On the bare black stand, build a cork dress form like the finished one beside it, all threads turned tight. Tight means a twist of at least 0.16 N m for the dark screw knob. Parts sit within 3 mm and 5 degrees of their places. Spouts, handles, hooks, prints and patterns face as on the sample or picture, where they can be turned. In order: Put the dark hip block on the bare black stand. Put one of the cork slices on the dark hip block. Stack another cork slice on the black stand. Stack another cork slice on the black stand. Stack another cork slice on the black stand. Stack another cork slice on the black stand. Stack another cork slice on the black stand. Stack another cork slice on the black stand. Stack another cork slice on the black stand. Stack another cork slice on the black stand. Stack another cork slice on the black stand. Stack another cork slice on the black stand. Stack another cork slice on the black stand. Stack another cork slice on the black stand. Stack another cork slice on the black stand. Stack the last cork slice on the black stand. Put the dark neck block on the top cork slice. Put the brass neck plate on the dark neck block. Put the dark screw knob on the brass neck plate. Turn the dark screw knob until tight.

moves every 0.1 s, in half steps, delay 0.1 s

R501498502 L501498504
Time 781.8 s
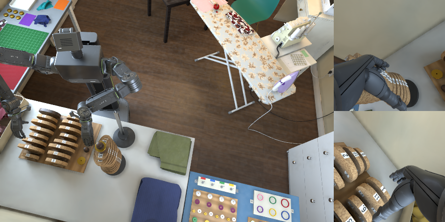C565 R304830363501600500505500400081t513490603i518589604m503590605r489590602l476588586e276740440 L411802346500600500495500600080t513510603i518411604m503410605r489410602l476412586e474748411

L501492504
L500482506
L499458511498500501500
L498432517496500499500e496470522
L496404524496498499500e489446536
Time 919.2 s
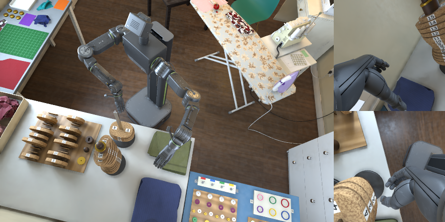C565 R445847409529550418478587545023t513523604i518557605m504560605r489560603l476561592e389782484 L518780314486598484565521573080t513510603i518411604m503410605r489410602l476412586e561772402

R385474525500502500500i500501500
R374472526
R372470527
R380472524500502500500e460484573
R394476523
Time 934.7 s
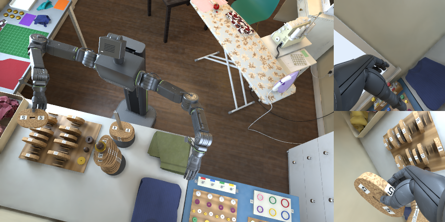C565 R345769370503501400481598500017t513523605i518553606m503552605r490552602l477550592e325762481 L554780300493598480531521593080t513510603i518411604m503410605r489410602l476412586e558772397

R509460535494530469500
R507468527496524476500
R505478519496516485500
hold
R500494508499504496500
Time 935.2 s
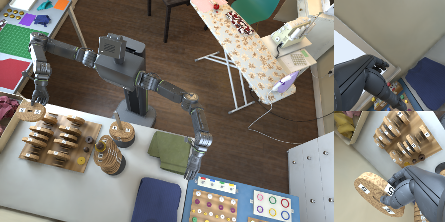C565 R346762375485499401499600499017t513523605i518553606m503552605r490552602l477550592e325760483 L554780300493598480531521593080t513510603i518411604m503410605r489410602l476412586e558772397

hold
hold
hold
hold
B497504500
B492510500
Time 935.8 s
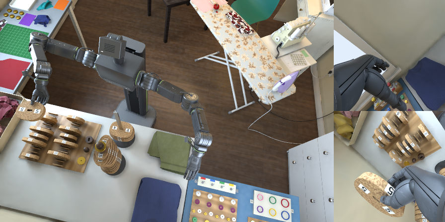C565 R346762376484499401500600499017t513523605i518553606m503552605r490552602l477550592e325760483 L554780300493598480531521593080t513510603i518411604m503410605r489410602l476412586e558772397

B486517500
B481524499
B476531499
B471537499
B466542500
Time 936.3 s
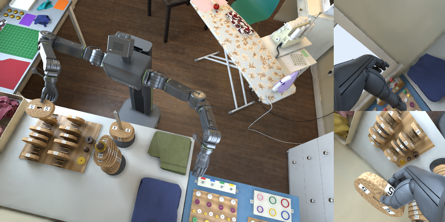C565 R360762381484499401500600499017t513523605i518553606m503552605r490552602l477550592e337760487 L567780305493598480531521593080t513510603i518411604m503410605r489410602l476412586e570772401

B462546499
B460550499
B458553499
B456556499
B455557499
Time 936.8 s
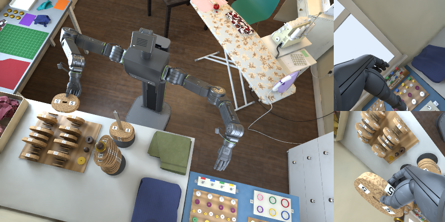C565 R391762391484499401500600499017t513523605i518553606m503552605r490552602l477550592e368760497 L598780314493598480531521593080t513510603i518411604m503410605r489410602l476412586e600772410

B455557499
B455556499
B456554499
B459551499
Rt498521493i500487495r500499500l501498499 B462548499
